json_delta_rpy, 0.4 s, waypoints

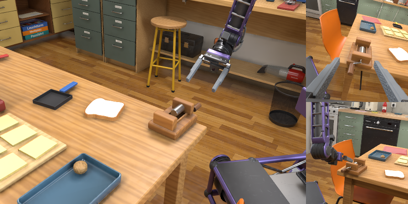R 358 -223 849, 64 66 -41, 75 -66 11, 80. Camera 690 556 1258, -19 -84 -51, -98 19 5

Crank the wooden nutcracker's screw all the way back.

{"arm": {"position": {"x": -12.0, "y": -20.1, "z": -19.9}, "rotation": {"roll": 7.4, "pitch": 1.5, "yaw": -4.7}}}
